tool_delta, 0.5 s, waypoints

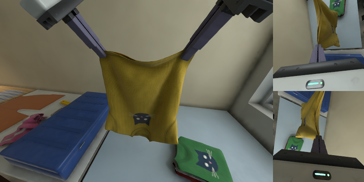R 146 30 285, -20 81 55, 15 -53 83, 3. L -118 30 337, 40 80 44, -16 53 -83, 3. Base. Head 10 28. Camera 1346, 0 47 88, 100 0 0

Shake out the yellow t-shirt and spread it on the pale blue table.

R500500500500500500498 L500500500500500500497 E500501
